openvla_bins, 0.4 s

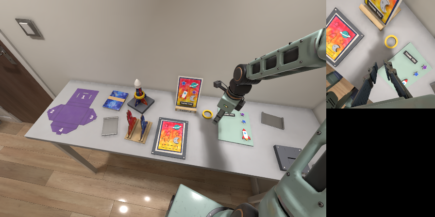R 262 50 716, -6 58 81, 64 -61 47, 24. Base. Camera 693, 0 -61 -79

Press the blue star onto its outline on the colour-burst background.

205 115 140 127 152 157 63 128 128 128
